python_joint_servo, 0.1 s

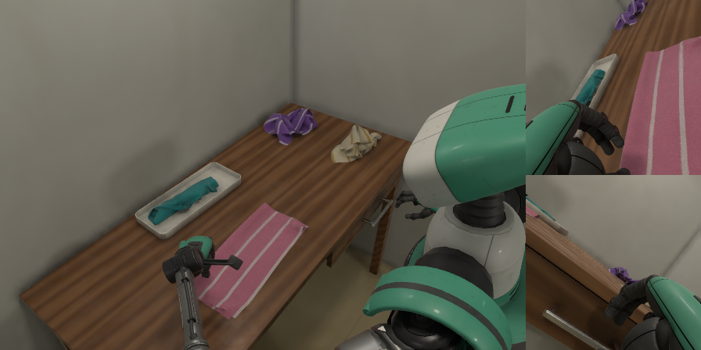R joints 18 96 -99 108 -86 -79 168, 254 -474 752, 66 -4 -75, 75 -4 67, 34, tips 15 22 125, 24 71 125, 6 72 125, -10 40 67, -21 39 60. L joints 80 56 -81 96 97 -40 -24, 565 139 890, 11 -14 -98, -56 81 -17, 22, tips 15 -28 124, 24 -66 125, 6 -66 126, -10 -40 66, -21 -39 60. Torso joints 236. Base. Camera 50 593 1708, 46 -63 -62, -83 -56 -4
right.servo_j([0.306, 1.680, -1.736, 1.882, -1.494, -1.379, 2.929])
right.gripper.move(0.034)
right.move_thumb(0.015, 0.022, 0.125)
right.move_index(0.024, 0.071, 0.125)
right.move_middle(0.006, 0.072, 0.125)
right.move_ring(-0.010, 0.040, 0.067)
right.move_little(-0.021, 0.039, 0.060)
left.servo_j([1.389, 0.971, -1.416, 1.672, 1.685, -0.701, -0.426])
left.gripper.move(0.022)
left.move_thumb(0.015, -0.028, 0.124)
left.move_index(0.024, -0.066, 0.125)
left.move_middle(0.006, -0.066, 0.126)
left.move_ring(-0.010, -0.040, 0.066)
left.move_little(-0.021, -0.039, 0.060)
torso.move(0.236)
base.move(0.000, 0.000, 0.000)

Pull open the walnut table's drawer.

right.servo_j([0.226, 1.721, -1.655, 1.923, -1.493, -1.401, 2.931])
right.move_index(0.024, 0.072, 0.125)
left.servo_j([1.293, 0.977, -1.235, 1.715, 1.604, -0.785, -0.389])
left.move_thumb(0.015, -0.028, 0.125)
left.move_index(0.023, -0.066, 0.125)
left.move_ring(-0.010, -0.041, 0.066)
left.move_little(-0.021, -0.040, 0.059)
torso.move(0.219)
